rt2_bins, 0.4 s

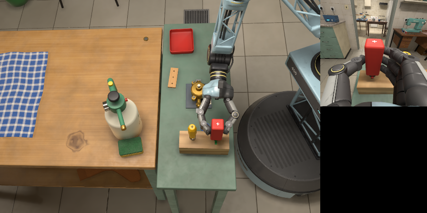R 542 63 171, 39 89 -22, 92 -40 0, 38, tips 0 -32 175, 30 29 178, 0 29 178, -30 29 178. Camera 786 477 1315, -6 -44 -89, -95 31 -9

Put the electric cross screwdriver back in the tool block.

0 126 124 130 128 128 128 164 128 121 128 128 135 128 128 135 128 128 135 128
